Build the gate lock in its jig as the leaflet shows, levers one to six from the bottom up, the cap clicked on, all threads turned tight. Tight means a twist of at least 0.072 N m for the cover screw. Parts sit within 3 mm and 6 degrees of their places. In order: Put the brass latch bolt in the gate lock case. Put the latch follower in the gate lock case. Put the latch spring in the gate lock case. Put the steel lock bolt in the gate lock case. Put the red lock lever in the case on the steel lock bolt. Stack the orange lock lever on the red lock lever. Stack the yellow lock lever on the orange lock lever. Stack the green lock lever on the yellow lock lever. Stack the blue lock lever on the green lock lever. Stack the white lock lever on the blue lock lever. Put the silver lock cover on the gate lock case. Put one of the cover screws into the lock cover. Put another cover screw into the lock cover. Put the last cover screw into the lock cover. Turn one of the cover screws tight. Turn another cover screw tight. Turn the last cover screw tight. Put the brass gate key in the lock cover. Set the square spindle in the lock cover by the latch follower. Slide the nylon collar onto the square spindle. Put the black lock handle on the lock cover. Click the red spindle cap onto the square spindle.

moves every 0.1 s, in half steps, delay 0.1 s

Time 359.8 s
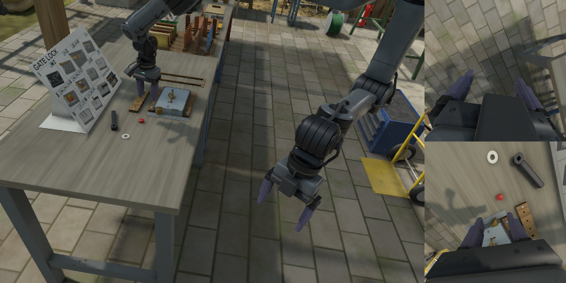C540 R453662502500600500410500543051e487549453 L555639354488598487428500569094e622596428

R447500416500520500500
R449500414500520500500
R452506417500518500500
R460528434500516500500
R470554454501512502500
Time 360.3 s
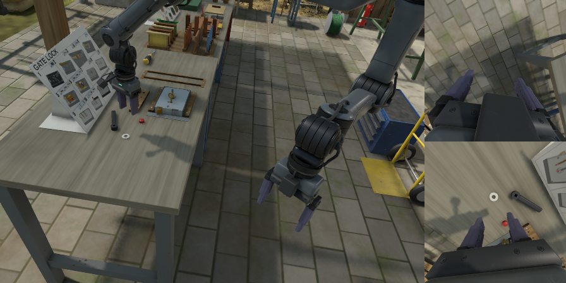C540 R440663479500600500419500558051e485542451 L555639354488598487428500569094e622595428

R486570478e499556533
R498574494e509566537
R501562502e509558535
R501542502e504538526
R500520500e501518513
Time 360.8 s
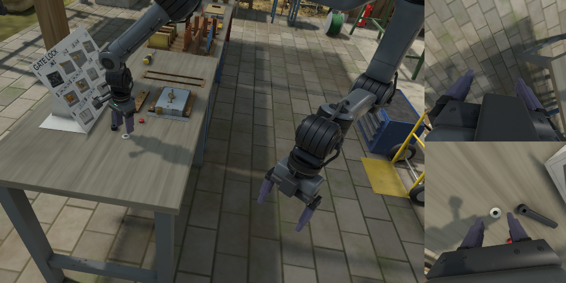C540 R437680475500600501421500562051e485555459 L555639354488598487428500569094e622595428

R500506500
hold
hold
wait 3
R497516500
R496532498
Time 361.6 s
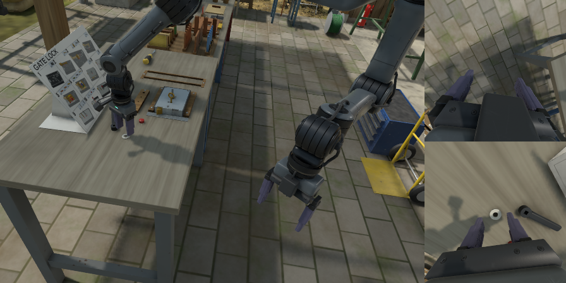C540 R437682475500600500421500562051e485557461 L555639354488598487428500569094e622595428

R497536500
R497530500
R500518500
hold
hold
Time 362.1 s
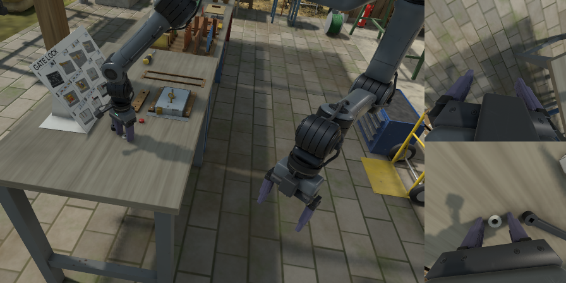C540 R436690475500600500421500562051e484562468 L555639354488598487428500569094e622595428

R499498498500500500460
R500500500500500500460
R500500500500500500460
hold
hold
R500500500500500500464
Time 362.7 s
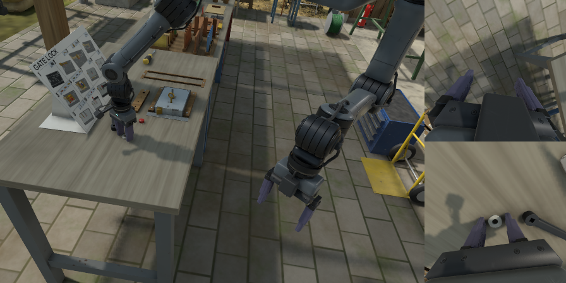C540 R436690475500600500421500562036e484562468 L555639354488598487428500569094e622595428

hold
hold
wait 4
R500482500
R500462500
R499438498
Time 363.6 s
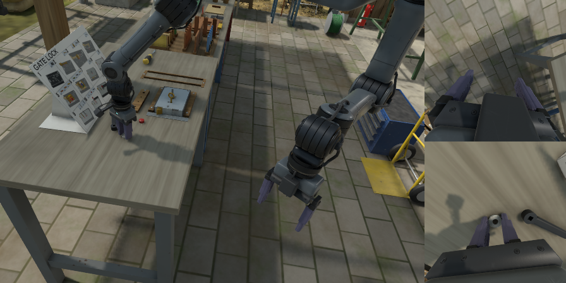C540 R436687475500600500421500562029e484561467 L555639354488598487428500569094e622595428

R500422500
R503410503499498498500
R509410513499492498500
R524432540502472499500
R541462565502454499500
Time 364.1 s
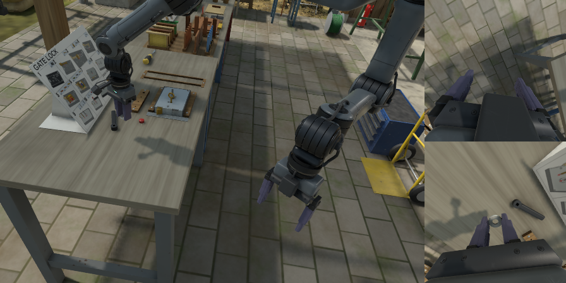C540 R437665477499600499418500557029e488548452 L555639354488598487428500569094e622595428

R551486583500444500500
R552498587500442500500
R554502586502440499500
R554502586502440499500
R554502586500440500500
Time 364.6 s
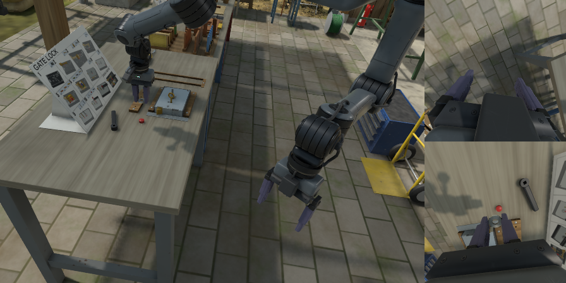C540 R451662499500600500400500507029e496555451 L555639354488598487428500569094e622595428

R552502587500440500500
R552502587500440500500
R552502587499440498500
R551500586500440500500e500538543
R551502583500442500500e493530541
